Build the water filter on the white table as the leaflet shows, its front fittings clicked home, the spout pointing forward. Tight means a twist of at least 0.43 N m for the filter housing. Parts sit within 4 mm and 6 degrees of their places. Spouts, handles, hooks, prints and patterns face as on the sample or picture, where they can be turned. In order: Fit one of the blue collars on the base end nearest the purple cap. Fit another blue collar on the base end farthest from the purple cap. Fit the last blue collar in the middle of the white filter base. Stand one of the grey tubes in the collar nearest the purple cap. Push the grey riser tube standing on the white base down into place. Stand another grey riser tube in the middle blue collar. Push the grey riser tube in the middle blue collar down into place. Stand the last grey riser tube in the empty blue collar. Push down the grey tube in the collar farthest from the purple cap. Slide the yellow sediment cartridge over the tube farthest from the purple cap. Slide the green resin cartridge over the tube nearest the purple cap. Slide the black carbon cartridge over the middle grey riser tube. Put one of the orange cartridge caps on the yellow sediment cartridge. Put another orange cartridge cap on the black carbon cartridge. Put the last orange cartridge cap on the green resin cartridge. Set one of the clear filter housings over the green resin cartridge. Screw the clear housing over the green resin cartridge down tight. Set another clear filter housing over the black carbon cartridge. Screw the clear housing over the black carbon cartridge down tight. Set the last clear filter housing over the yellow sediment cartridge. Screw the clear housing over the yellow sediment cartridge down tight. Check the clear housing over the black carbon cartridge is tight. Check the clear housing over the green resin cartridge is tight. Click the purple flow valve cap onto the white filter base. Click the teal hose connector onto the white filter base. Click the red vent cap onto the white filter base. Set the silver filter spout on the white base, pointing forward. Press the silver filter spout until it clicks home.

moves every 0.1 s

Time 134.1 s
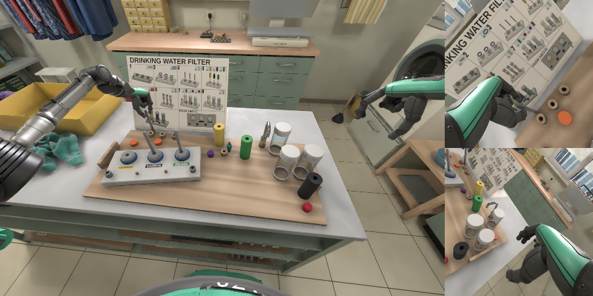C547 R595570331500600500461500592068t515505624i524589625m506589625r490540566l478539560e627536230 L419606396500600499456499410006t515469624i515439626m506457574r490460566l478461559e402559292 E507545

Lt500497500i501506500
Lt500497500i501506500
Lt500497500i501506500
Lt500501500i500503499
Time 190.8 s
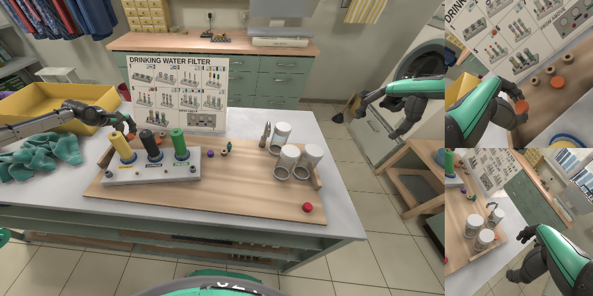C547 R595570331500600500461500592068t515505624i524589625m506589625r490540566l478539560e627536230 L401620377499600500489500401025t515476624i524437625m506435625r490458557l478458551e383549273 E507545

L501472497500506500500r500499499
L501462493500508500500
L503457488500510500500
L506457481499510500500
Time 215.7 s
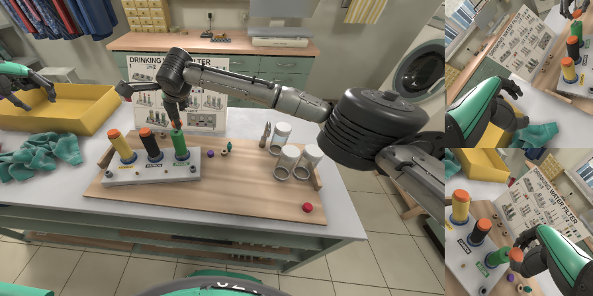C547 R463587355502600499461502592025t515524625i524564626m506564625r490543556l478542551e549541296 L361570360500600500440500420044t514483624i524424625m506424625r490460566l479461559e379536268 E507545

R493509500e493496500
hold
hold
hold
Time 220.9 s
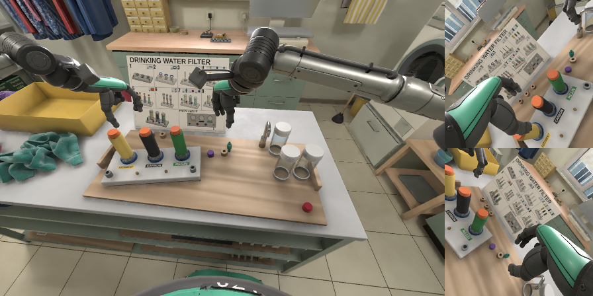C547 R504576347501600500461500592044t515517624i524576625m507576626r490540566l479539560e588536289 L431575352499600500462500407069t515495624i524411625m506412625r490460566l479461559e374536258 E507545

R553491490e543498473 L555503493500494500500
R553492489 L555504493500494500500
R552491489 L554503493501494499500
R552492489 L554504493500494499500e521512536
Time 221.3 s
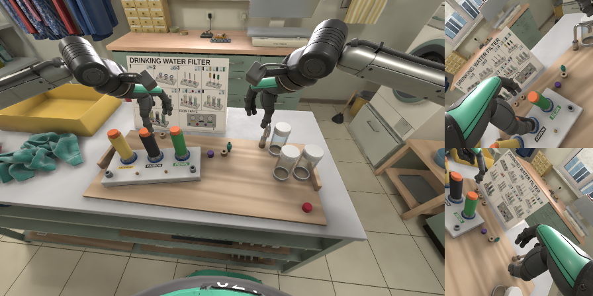C547 R527572342501600500461500592044t515517624i524576625m507576626r490540566l479539560e605536276 L454577349500600501471500404069t515495624i524411625m506412625r490460566l479461559e380541271 E507545

R552492490 L554504493500494500500e526510539
R552492490 L555504494500494500500
R552492490 L555504494500494500500
R552493490500500500500 L554505493500495500500
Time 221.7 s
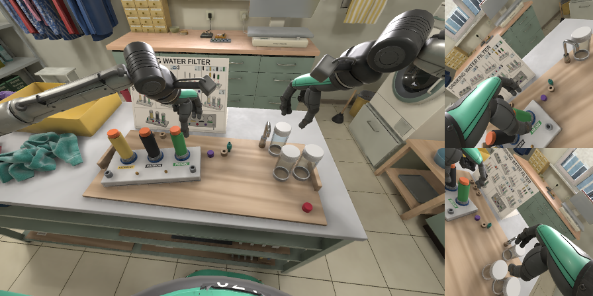C547 R549569338501600500461500592044t515517624i524576625m507576626r490540566l479539560e618535260 L478579346499600500479500402069t515495624i524411625m506412625r490460566l479461559e393546288 E507545

R552493490 L554505493500495500500
R552493490 L555505493500494500500e547506532
R552493490 L555505493500494500500e550503528
R553494490 L554506493500494500500e552504523
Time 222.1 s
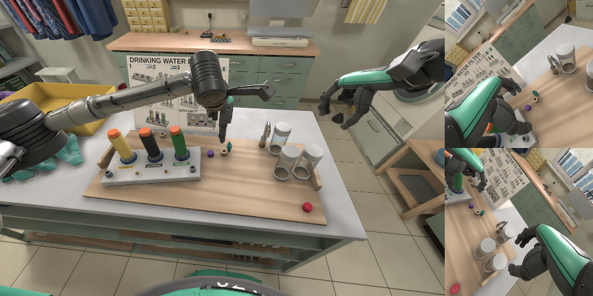C547 R572566333500600500461500592044t515517624i524576625m507576626r490540566l479539560e625535243 L502582344499600500488499401069t515495624i524411625m506412625r490460566l479461559e414549302 E507545

R552494490 L554506493501494500500e553505518
R552496490 L554507493501495500500e556503514
R551497490 L555507493500495500500e556501509
R548500490 L554508494500494499500e557501504
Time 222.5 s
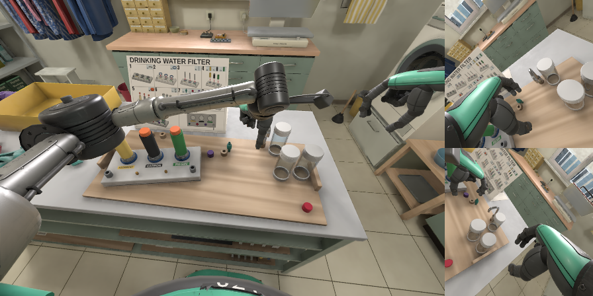C547 R594564329500600500461500592044t515517624i524576625m507576626r490540566l479539560e627534230 L526585341499600500497500400069t515495624i524411625m506412625r490460566l479461559e438550308 E507545

R543502491 L554508494500494499500e556501499
R533506494 L550510494501495500500e553501495
R521508496 L545512494501496500500e547496493
R510506498 L533513495500496499500e534492494
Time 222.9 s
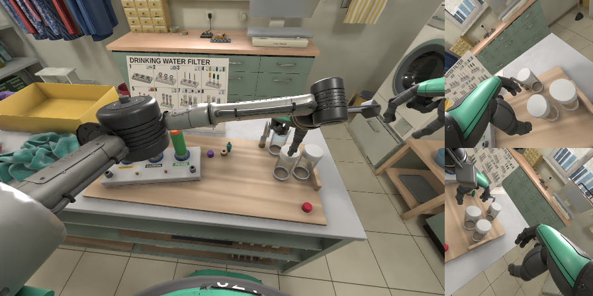C547 R607567326500600499461500592044t515517624i524576625m507576626r490540566l479539560e627533223 L547590338498600500504500400069t515495624i524411625m506412625r490460566l479461559e461550307 E507545

L521512497500497499500e522490496
L510508499e510493498
hold
hold
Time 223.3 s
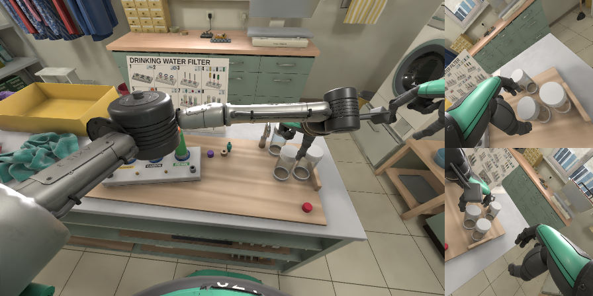C547 R607567326500600499461500592044t515517624i524576625m507576626r490540566l479539560e628533223 L551593338499600500506500400069t515495624i524411625m506412625r490460566l479461559e468547305 E507545

R500500500501500500500
R500500500
hold
L500501500
L500508501
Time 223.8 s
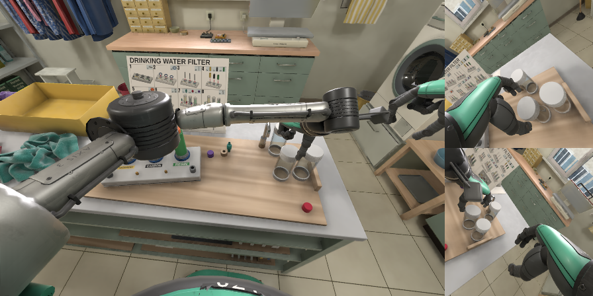C547 R607568326500600500461500592044t515517624i524576625m507576626r490540566l479539560e627533223 L551593338499600500506500400069t515495624i524411625m506412625r490460566l479461559e467547306 E507545

L501516501
L501519500500499499500
L500517500
L499510500500500500500
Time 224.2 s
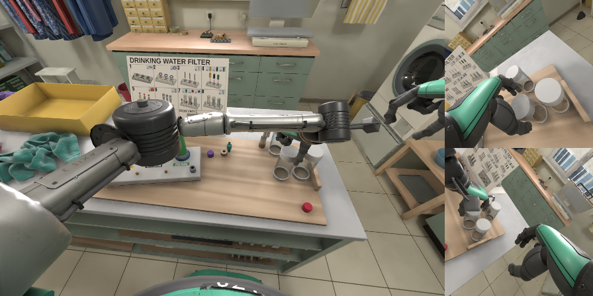C547 R607568326500600500461500592044t515517624i524576625m507576626r490540566l479539560e627533223 L551600338500600500507500400069t515495624i524411625m506412625r490460566l479461559e467551305 E507545

L499504500
hold
Lt500496500i500504500m500503500
Lt500494500i500506500m500505500
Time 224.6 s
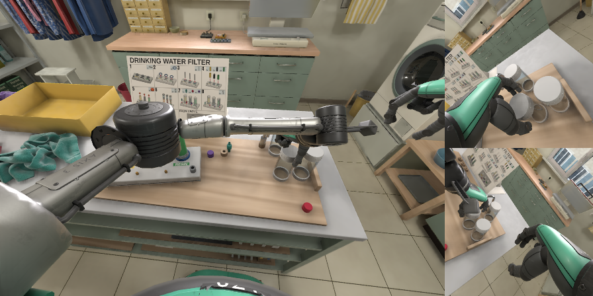C547 R607567326500600500461500592044t515517624i524576625m507576626r490540566l479539560e628533223 L551601338500600500507500400068t515495624i524412625m506412625r490460566l479461559e467551305 E507545

L500499500i500506500m500505500
Lt500495500i500506500m500505500
Lt500495500i500505500m500505500
Li500505500m500505500
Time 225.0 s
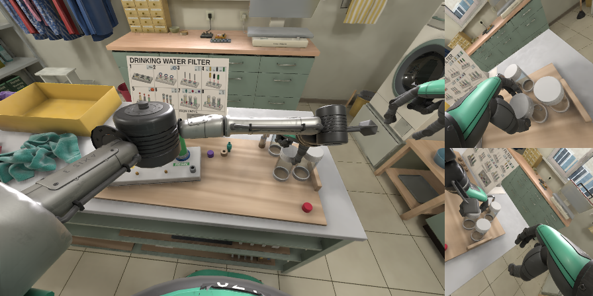C547 R607567326500600500461500592044t515517624i524576625m507576626r490540566l479539560e627533223 L551601338500600500507500400055t515489624i524420625m506418625r490460566l479461559e467551305 E507545

Lt500501500i500505500m500505500
Lt500493500i500503500m500503500r500500499
Lt501483498i499506499m500506498r500500497l500500498
Lt502475496i499508499m500508498l501500497
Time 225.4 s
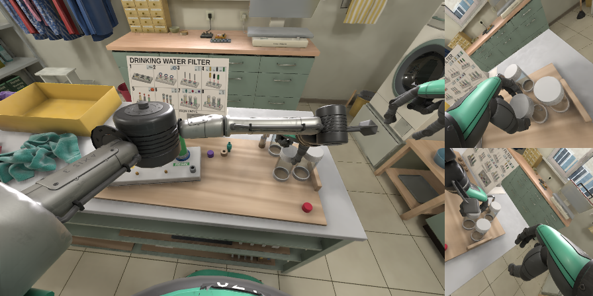C547 R607568326500600500461500592044t515517624i524576625m507576626r490540566l479539560e627533223 L551601338500600500507500400051t515487624i524422625m506420625r490460564l478461558e467551305 E507545

L500498500i499509499r500500497
L500491500t501477496i499512498m500512497r500500497l501499497
L500482500r500500497
L500478500r500500497l500500498
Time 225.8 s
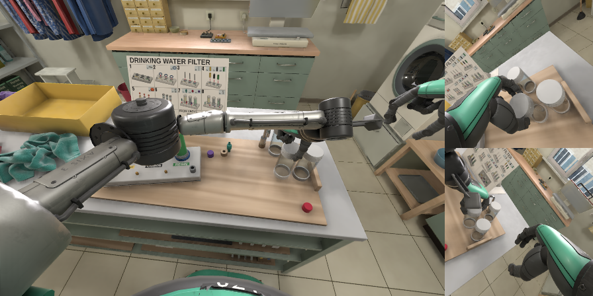C547 R607568326500600500461500592044t515517624i524576625m507576626r490540566l479539560e627533223 L551596338500600500507500400050t515486624i524422625m506420625r490460561l479460555e467550305 E507545

L500480500r500499497l500500498e500485503
L499488499e500486503
Lr500499498l500499498
L500499500
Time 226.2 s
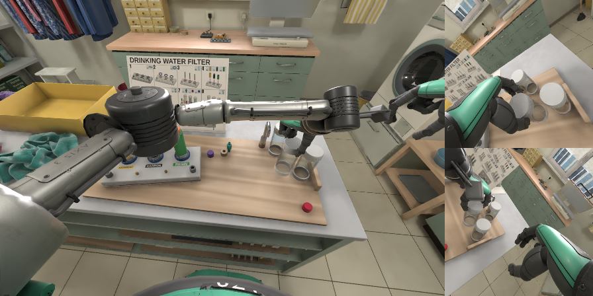C547 R607567326500600500461500592044t515517624i524576625m507576626r490540566l479539560e627533223 L551592338500600500507500400050t515486624i524422625m506420625r490459558l479460553e467545306 E507545

hold
L499498500500499500500r500499499l500499499
L491491501500494500500e496488503
L481482503500489500500e492481505
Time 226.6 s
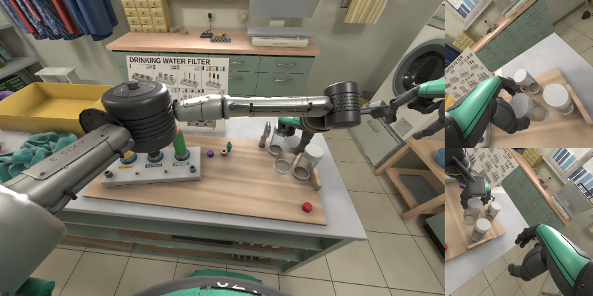C547 R607567326500600500461500592044t515517624i524576625m507576626r490540566l479539560e627533223 L549589339500600500513500401050t515486624i524422625m506420625r490458557l478459552e467543306 E507545

L472478506500485500500r499499499l500499499e486477506
L465479507500482500500e483479506
L462480507500481500500e481483505
L462481507500481500500e481480504
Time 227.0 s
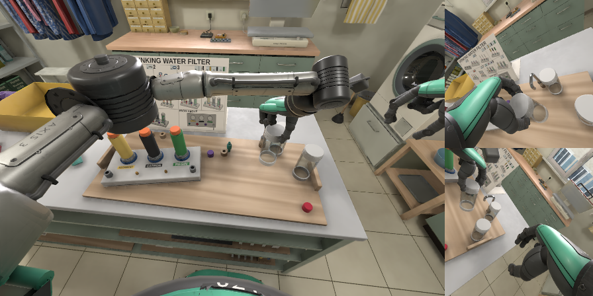C547 R607567326500600500461500592044t515517624i524576625m507576626r490540566l479539560e628533223 L534581341501600501538500407050t515486624i524422625m506420625r490458556l478458551e459535309 E507545

L462481508499481500500e481475503
L461482508499481501500e481473501
Re500499500 L461482508500481501500e481470498
L461482508500481500500e480469496
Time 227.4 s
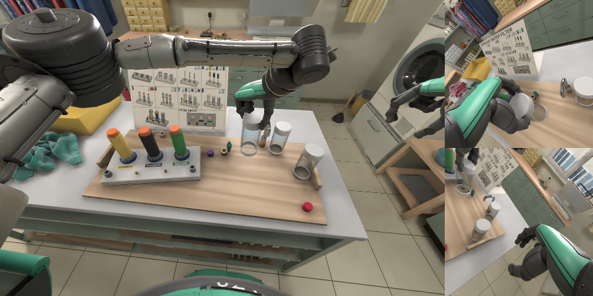C548 R607567326500600500461500592044t515517624i524576625m507576626r490540566l479539560e627533222 L518573345501600501562500422050t515486624i524422625m506420625r490458556l478458551e450523309 E507545

L460483507499481500500e480471495
L460483507499481501500e482474494
L461483508500481501500e483473492
L461484508500481501500e484475491
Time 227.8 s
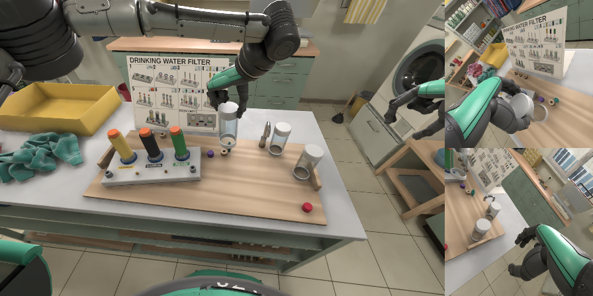C547 R607567326500600500461500592044t515517624i524576625m507576626r490540566l479539560e628533223 L501566348501600501582500443050t515486624i524422625m506420625r490458556l478458551e442511307 E507545

L461484508500481500500e485474489
L461484507500481500500e486475488
L461484507500481500500e487478488
L460485508500481501500e488480488
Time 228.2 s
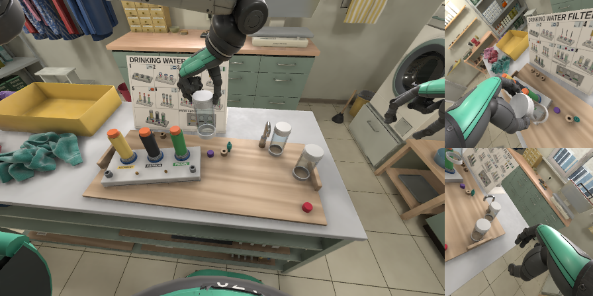C547 R607567326500600500461500592044t515517624i524576625m507576626r490540566l479539560e628533223 L484559351501600501595499468050t515486624i524422625m506420625r490458556l478458551e435501302 E507545

L460486508500481501500e488485489
L461487508500482500500e489487490
L462491507500483500500e489492493
L466494507500484500500
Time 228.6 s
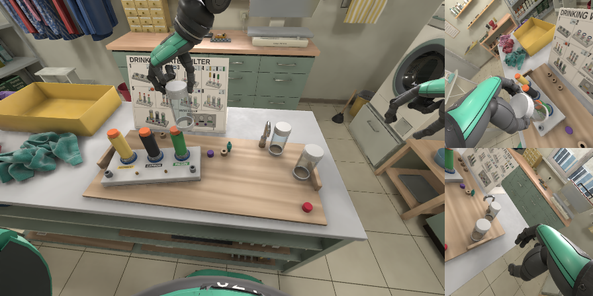C547 R607567326500600500461500592044t515517624i524576625m507576626r490540566l479539560e627533223 L467555354501600502600499495050t515486624i524422625m506420625r490458556l478458551e429495297 E507545

L474501505500487501500
L484506503500491501500
L493505501
L498501500500498500500
